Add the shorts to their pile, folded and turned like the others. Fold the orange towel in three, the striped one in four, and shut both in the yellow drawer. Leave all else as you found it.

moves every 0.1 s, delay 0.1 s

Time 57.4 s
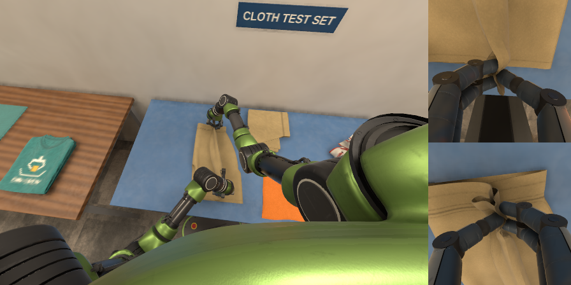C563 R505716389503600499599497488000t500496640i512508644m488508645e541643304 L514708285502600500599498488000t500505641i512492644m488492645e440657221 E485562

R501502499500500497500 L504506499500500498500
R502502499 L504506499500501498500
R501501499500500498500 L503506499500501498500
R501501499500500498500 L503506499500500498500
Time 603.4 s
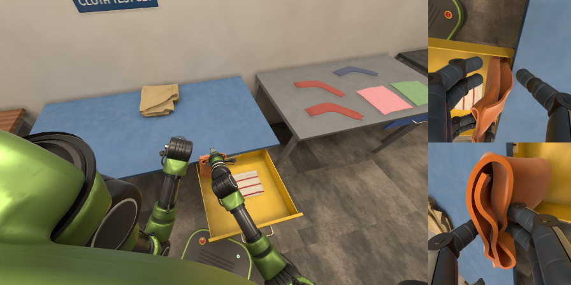C555 R498678344486579560519562424002t500484645i512504646m488502647e553659225 L464669337497600507469492595040t500529646i512472647m488472647e449658245 E520555

R499509504
R499510500
R500512497500500500500
R501511493
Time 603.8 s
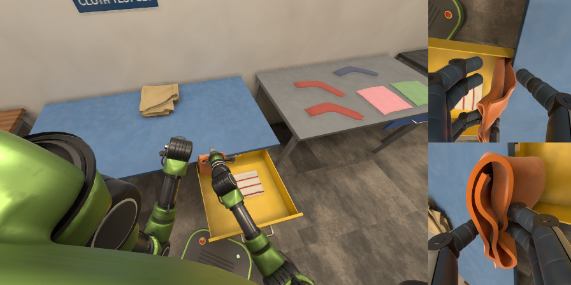C555 R498681346484579560519562424002t500484645i512504646m488502647e553658225 L464669337497600507469492595040t500529646i512472647m488472647e449658245 E520555

R503509490
R504507485
R505505482
R505505481
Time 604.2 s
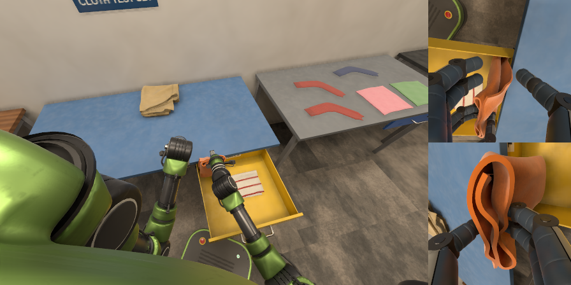C555 R498684342485579559519561423002t500484645i512504646m488502647e555659221 L464669337497600507469492595040t500529646i512472647m488472647e449658245 E520555

R505506480
R505506480
R505507480
R504507480
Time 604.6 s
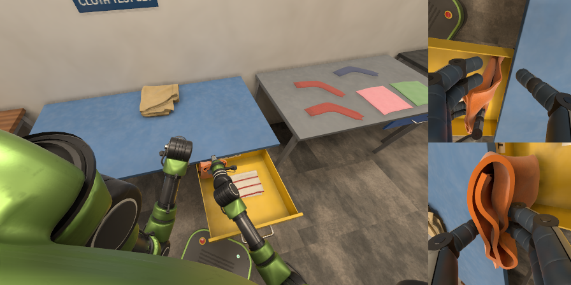C555 R500686336485579560519561424002t500484645i512504646m488502647e558659216 L464669337497600507469492595040t500529646i512472647m488472647e449658245 E520555

R504509480
R505509480
R505509480
R505509481
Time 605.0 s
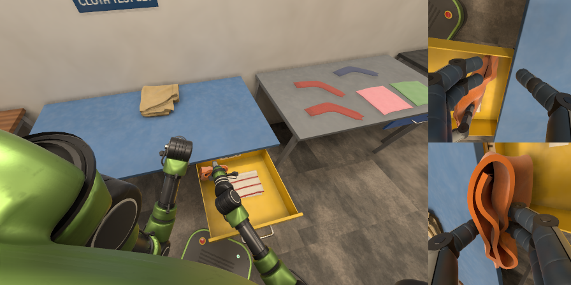C555 R501689330485579559519561423002t500484645i512504646m488502647e562658211 L464669337497600507469492595040t500529646i512472647m488472647e449658245 E520555

R504510481499500500500
R504511481
R505511481
R505512481499500500500
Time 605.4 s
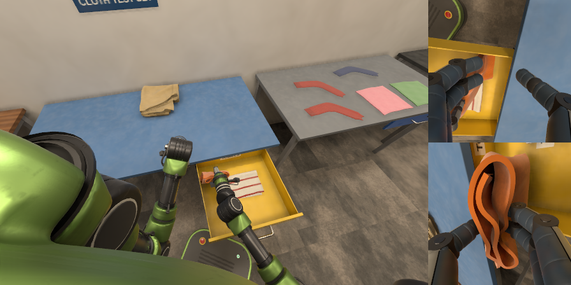C555 R503693324485579559519561423002t500484645i512504646m488502647e565658207 L464669337497600507469492595040t500529646i512472647m488472647e449658245 E520555

R505512481498500500500
R504512482
R504513482498500499500
R504514483
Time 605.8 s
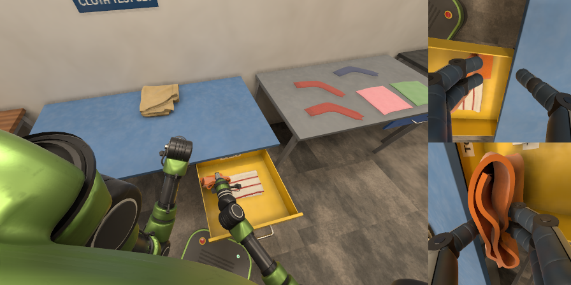C555 R504697319485581557519559422002t500484645i512504646m488502647e568657204 L464669337497600507469492595040t500529646i512472647m488472647e449658245 E520555

R504514483498500499500
R504515484498500499500
R503514485498500500500
R503515485498500500500
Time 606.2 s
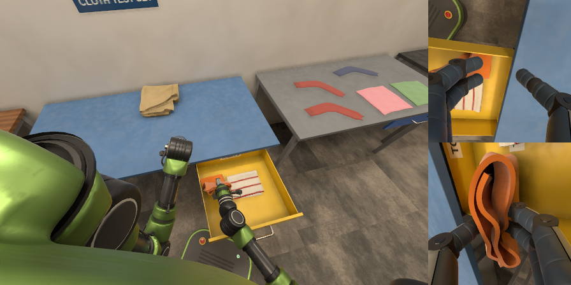C555 R506702313486582556520557421002t500484645i512504646m488502647e571656201 L464669337497600507469492595040t500529646i512472647m488472647e449658245 E520555

R503515485497500499500
R503516486
R503515487497500499500
R503516487
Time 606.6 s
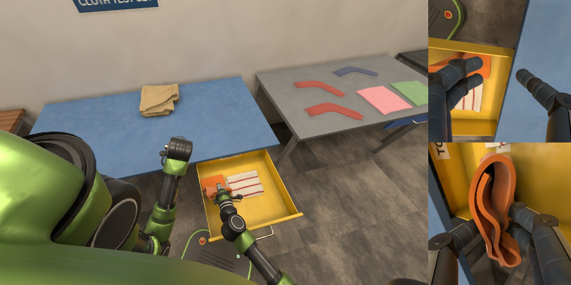C555 R507707309486584553521555419002t500484645i512504646m488502647e573655200 L464669337497600508469492595040t500529646i512472647m488472647e449658245 E520555

R503516487497500500500
R503516488
R503515489497500499500
R502515489497500499500
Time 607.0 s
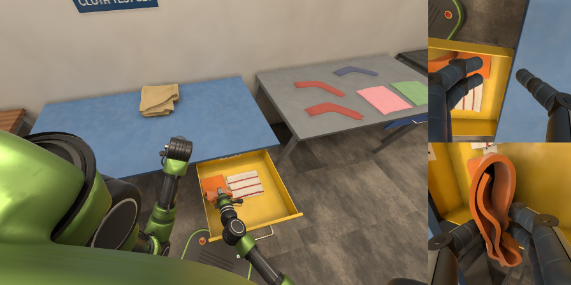C555 R508712305487585551521553418002t500484645i512504646m488502647e574655199 L464669337497600508469492595040t500529646i512472647m488472647e449658245 E520555

R502515490497500499500
R502515490497500499500
R502514491497500499500
R502514491497500499500
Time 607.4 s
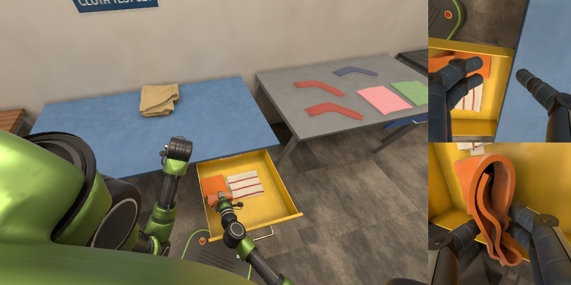C555 R509717302488587548521549416002t500484645i512504646m488502647e575655199 L464669337497600508469492595040t500529646i512472647m488472647e449658245 E520555

R502514491497500500500
R502513492497500500500
R502513492
R501512493497500499500
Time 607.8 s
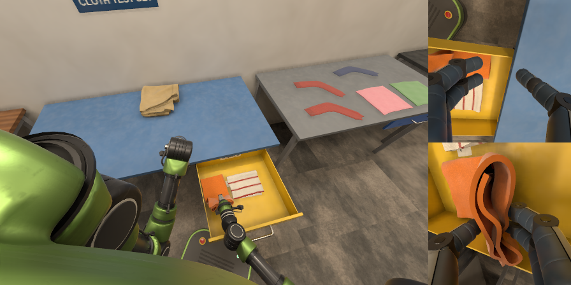C555 R509722299488589545522547414002t500484645i512504646m488502647e576655199 L464669337497600508469492595040t500529646i512472647m488472647e449658245 E520555

R501512493
R501511494497500499500
R501511494
R501510494497500499500
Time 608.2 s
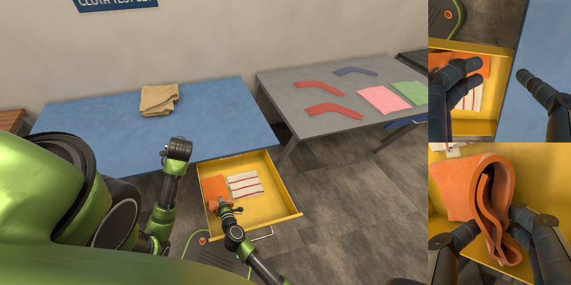C555 R510726297489590542522544413002t500484645i512504646m488502647e576655199 L464669337497600508469492595040t500529646i512472647m488472647e449658245 E520555

R501509494
R501508495498500500500
R501508496498500500500
hold
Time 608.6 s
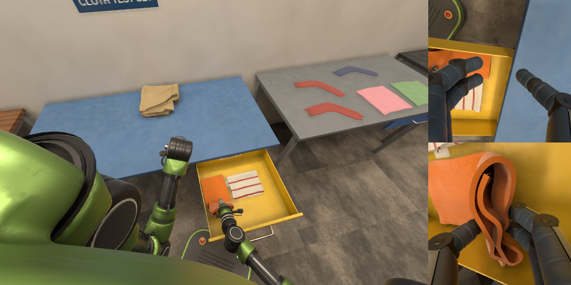C555 R510729296489591540522542412002t500484644i512504646m488502647e575655199 L464669337497600508469492595040t500529646i512472647m488472647e449658245 E520555

R500503498
hold
R500500499
hold
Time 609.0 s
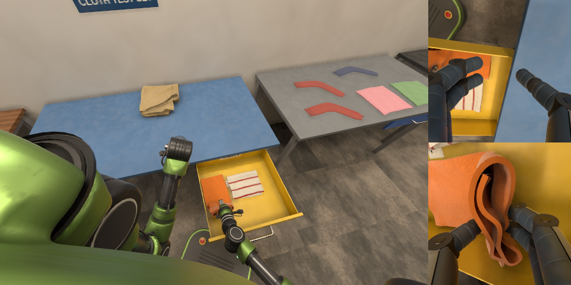C555 R510730295490591539522541411002t500484644i512504646m488502647e575655200 L464669337497600508469492595040t500529646i512472647m488472647e449658245 E520555

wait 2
R500498498
R501496497501500500500
R501494495
R501493494502500500500
R501493494502500500500
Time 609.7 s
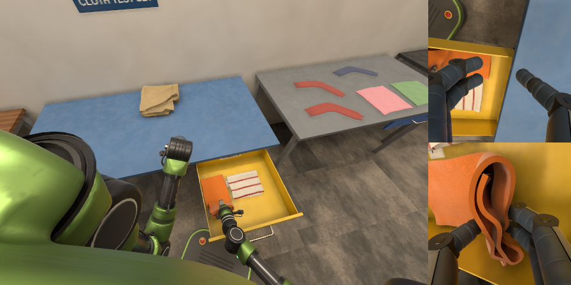C555 R510729294489591540522541412002t500484644i512504646m488502647e577654199 L464669337497600508469492595040t500529646i512472647m488472647e449658245 E520555

R502492493503501500500
R502491494
R501490494502500500500
R501490495502500500500
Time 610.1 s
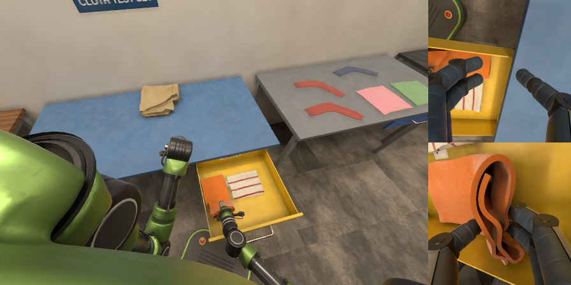C555 R511726292490590542522544413002t500484644i512504646m488502647e579653198 L464669337497600508469492595040t500529646i512472647m488472647e449658245 E520555

R501490495502500501500
R501490495502500501500
R501491496502500501500
R500491497502500500500
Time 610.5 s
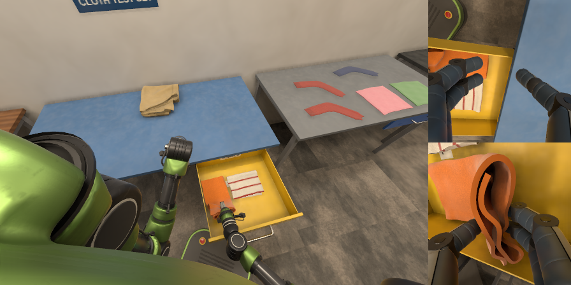C555 R511723291489589544522545414002t500484644i512504646m488502647e582653197 L464669337497600508469492595040t500529646i512472647m488472647e449658245 E520555

R500493498
R500495498501500500500
hold
hold
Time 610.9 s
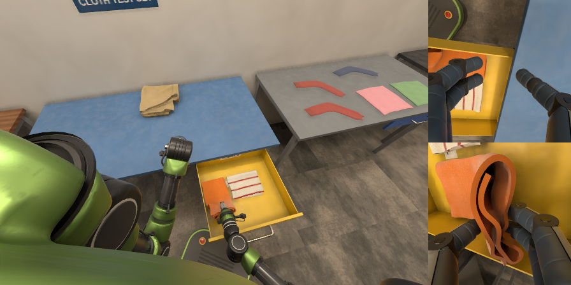C555 R511721291489588545522547414002t500484645i512504646m488502647e583652196 L464669337497600508469492595040t500529646i512472647m488472647e449658245 E520555

hold
hold
L505503499t500499500m500501500
L511507499
L518511498501500500500t500495499i500504499m500504499
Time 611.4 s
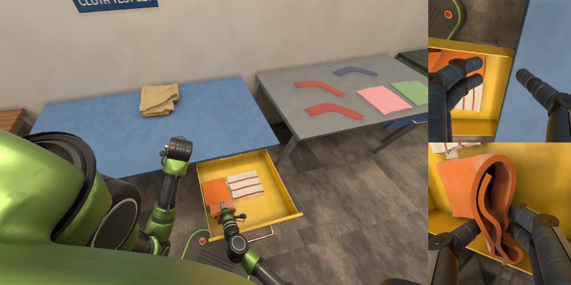C555 R511721290489588546522547414002t500484645i512504646m488502647e583652196 L465670337497600508469492595040t500529646i512472647m488473647e449658245 E520555

L521513498t500498500i500503500m500502500
L524516497t500493498i500505499m500506499
L525518497501499500500t500499500i500502500m500501500
L525521497t500496499i500502499m500503499
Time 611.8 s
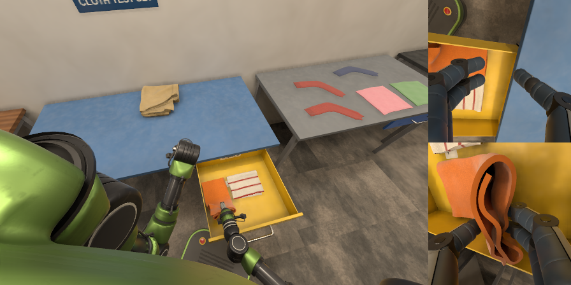C555 R511721290489588546522547414002t500484645i512504646m488502647e583652196 L472674337497600508469491595031t500524645i512475646m488476646e447658245 E520555

L525523497t500492498i500506499m500506499
L524525497t500499500i500500501m500501500
L523527497501500500500t500495499i500505500m500505500
L522529496t500504502i500499501m500498501
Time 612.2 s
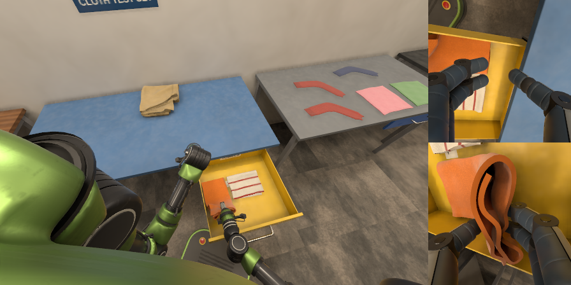C555 R511721290489588546522547414002t500484645i512504646m488502647e583652196 L480682336496600509468490594024t500519644i512478646m488480646e446658245 E520555

L520531496502500500500
L518533496t500503502i500500501m500498501
L517535496i500499500
L517537496501500501500t500495498i500503499m500504499
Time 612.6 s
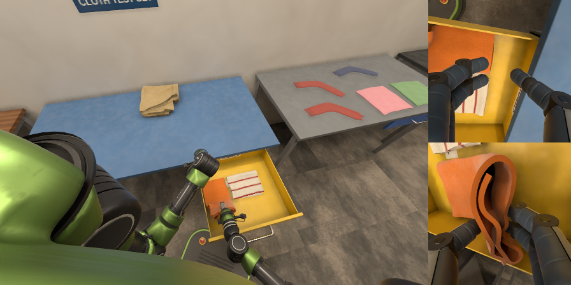C555 R511721290489588546522547414002t500484645i512504646m488502647e583652196 L486692335496599510468489594027t500522646i512478647m488479647e444658245 E520555

L516539496t500498500i500503500m500503500
L514540497501500501500t500493498i500505499m500505499
L512540496t500500501i500502501m500501501
L509539496502500500500t500496499i500502499m500503499
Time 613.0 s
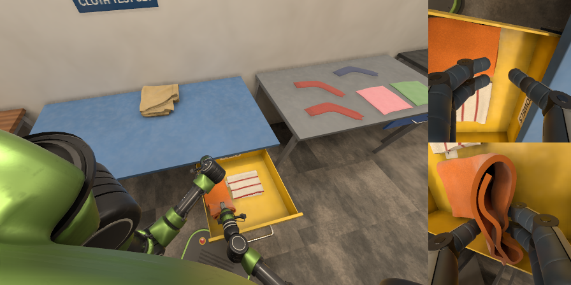C555 R511721290489588546522547414002t500484645i512504646m488502647e583652196 L491705335495599511468488594019t500518645i512482646m488482646e444658247 E520555

L507538495t500502501i500500501m500499501
L505537495
L504536495
L503534496500500500500
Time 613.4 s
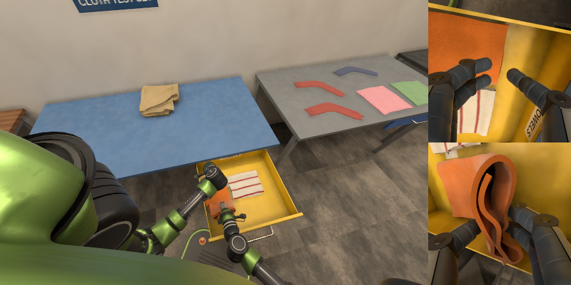C555 R511721290489588546522547414002t500484645i512504646m488502647e583652196 L494718333494599513468486594019t500518645i512482647m488482647e444658247 E520555

L502533497
L501530497
L501528497
L500525497
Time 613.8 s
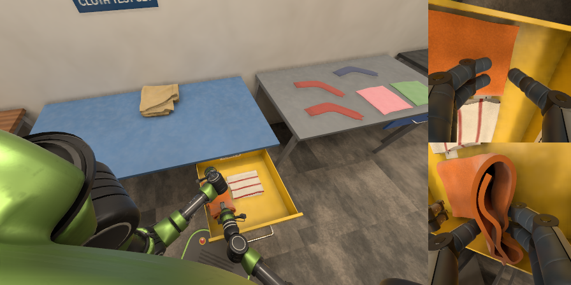C555 R511721290489588546522547414002t500484644i512504646m488502647e583652196 L495728332494599512468486594020t500519645i512482647m488482647e445658248 E520555

L500523497
L500518498
L500514498
L500510499
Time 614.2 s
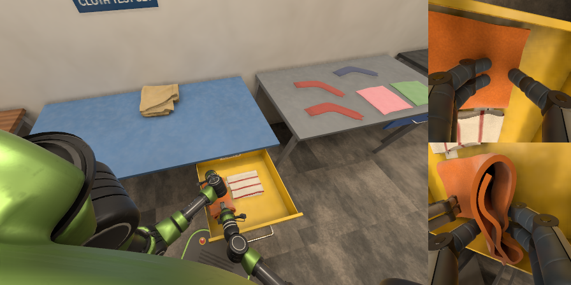C555 R511721290489588546522547414002t500484644i512504646m488502647e583652196 L495736332494599512468486594020t500519645i512482647m488482647e446658249 E520555

L500508499
L500506500
L500504500
L500503500
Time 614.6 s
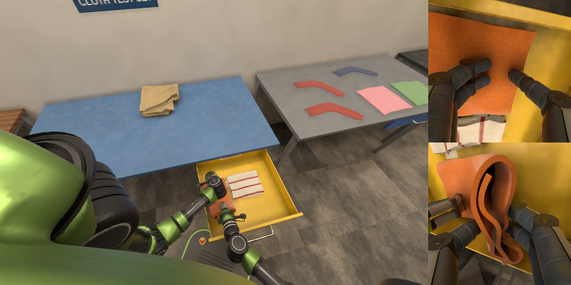C555 R511721290489588546522547414002t500484644i512504646m488502647e583652196 L495738332494599512468486594020t500519645i512482647m488482647e446658250 E520555

L500502499m500500499
hold
hold
hold
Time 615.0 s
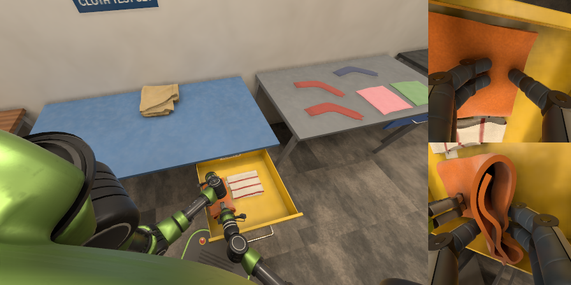C555 R511721291489588546522547414002t500484644i512504646m488502647e583652196 L495739332494599512468486594020t500519645i512483647m488482646e446658250 E520555

hold
R500501500 L499500501i500499500
R500502501 L499500503m500500501
R499504501 L499501505
R499505502 L498501505m500500501
R499506502 L498501506
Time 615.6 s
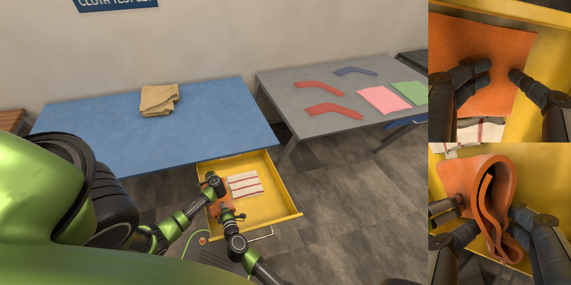C555 R511722291489588546522547414002t500484644i512504646m488502647e582652197 L495739333494599512468486594020t500519645i512482647m488482647e447658251 E520555

R499507502 L498500506i500499500
R499507502 L498500507
R499507502 L498501506501501501500
R499507502 L498501506
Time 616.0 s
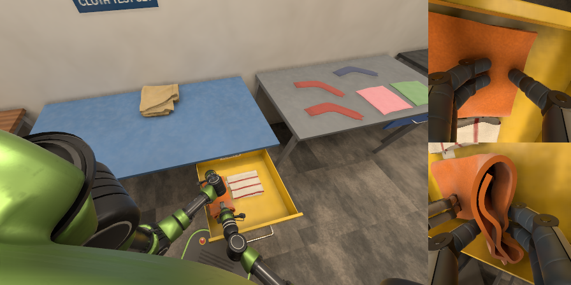C555 R511725292489588546522547414002t500484644i512504646m488502647e581653197 L494739335494599512468486594020t500519645i512482646m488482647e448659251 E520555

R499507502 L498501506
R499506502 L498500507
R499506502 L498500507
R500507502 L498500507
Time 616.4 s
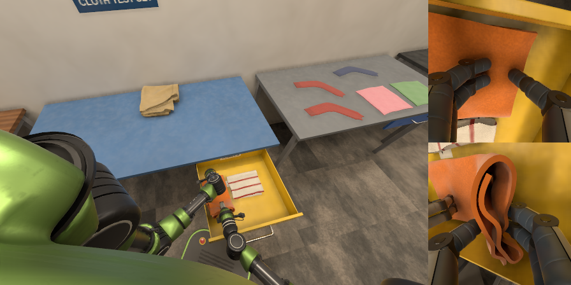C555 R511727293489588546522547414002t500484644i512504646m488502647e580653198 L494739337494599513469486594020t500519645i512482646m488482647e449659252 E520555

R500507502 L498501507500501500500
R500507502 L498501507m500500499
R499507502 L498501507
R498506502 L498501507
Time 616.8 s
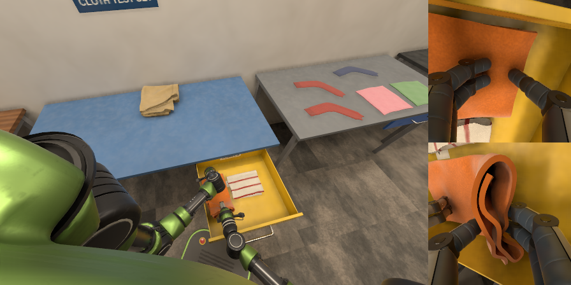C555 R511729293489588546521547414002t500484644i512504646m488502647e578654199 L493739339494599513470486594020t500519645i512482646m488482646e450659253 E520555

R498506503 L498501506
R499507502 L498500506
R499507502 L498500506m500500501
R500507502 L498500507
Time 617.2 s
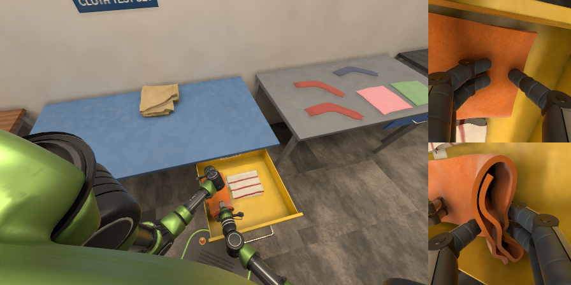C555 R510732294489588546522547414002t500484644i512504646m488502647e577654200 L493739341494599513470486594020t500519645i512482646m488482646e450659254 E520555

R499506502 L498501507501501500500
R499506502 L498501506
R499505502 L498501505
R500504501 L498501504
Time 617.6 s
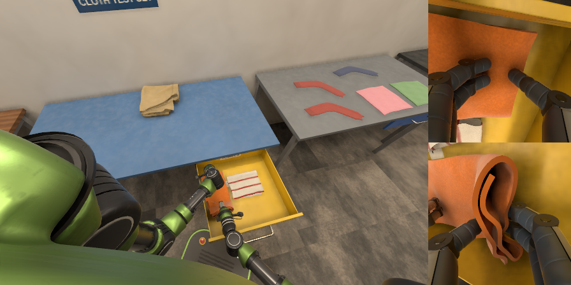C555 R510734295489588546522547414002t500484644i512504646m488502647e576655201 L492739344494599513470486594020t500519645i512482646m488482647e451659255 E520555

hold
hold
Li500500501
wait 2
Rt500528485i500479488m500478487
Rt500519492i500490494m500490493 Lm500501500
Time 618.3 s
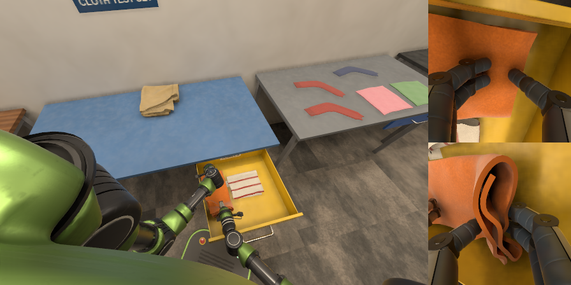C555 R510734295489588546522547414002t500484645i512504646m488502647e575655201 L492739344494599513470486594020t500519645i512482647m488482647e451659255 E520555

Rt500505499i500505499m500506499
Rt500501501i500510500m500511500
R500500499t500495501i500514500m500515500
R500500499499500500500t500496501i500510500m500511499
R500500498t500491501i500511500m500513499 Li500500499
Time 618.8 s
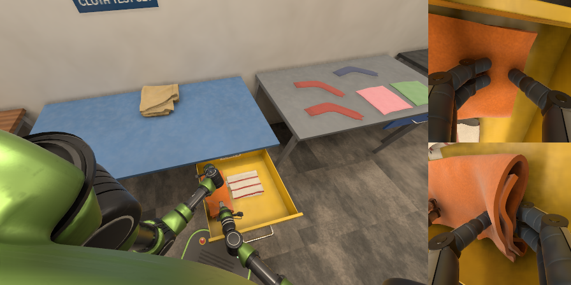C555 R510734295489588546521547414015t500483645i512516647m488515647e576655201 L492739344494599513470486594020t500519645i512482647m488482646e451659255 E520555

Rt500496500i500504500m500505500 Lm500500501
Rt500494500i500504500m500504500
Rt500496500i500503500m500502501
R500499499499500500500t500495500i500504500m500503500 Li500499501
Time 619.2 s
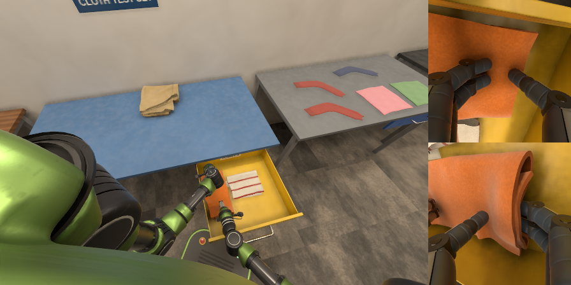C555 R510734295489589545522546414029t500477646i512523647m488523646e576655201 L492739344494599513470486594020t500519645i512482646m488482647e451659255 E520555

R500499498t500496500m500503500
Rt500495500i500505500m500505500
hold
R500500499499500500500t500495500i500505500m500505500 Lm500499500
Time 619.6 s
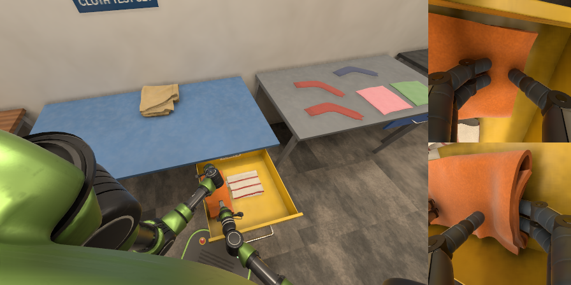C555 R511734294489589544522545414039t500471646i512527647m488527647e576655200 L492739344494599513471485594020t500519645i512482646m488482647e451659255 E520555

R500500498
Rt500495500i500505500m500505500
R500500498499500499500 Li500499501m500499500
Rt500495500i500506500m500506500
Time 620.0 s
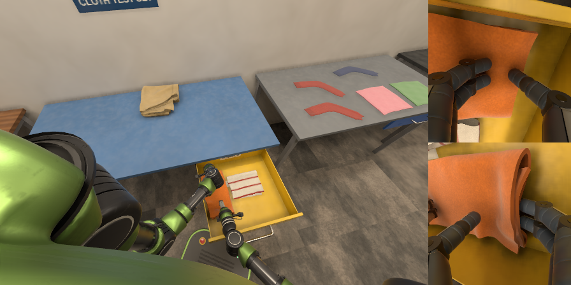C555 R511734294489589543521545413048t500467646i512532647m488532647e576655200 L492739344494599513471485594020t500519645i512482646m488482647e451659255 E520555

R500499499i500504500m500504500 Lm500499500
Rt500494500i500506500m500506500
R500499499t500496500i500503500m500504500
R500500498499500500500t500494500i500506500m500506500
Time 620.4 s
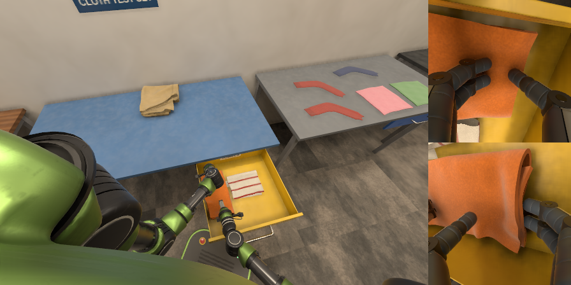C555 R511734294489590543522544413059t500461646i512538647m488537647e576655200 L492739344494599513470485594020t500519645i512482647m488482646e451659255 E520555

Rt500497500i500504500m500504500
Rt500494500i500506500m500506500
R500499499t500496500m500504500
Rt500494500i500506500m500506500
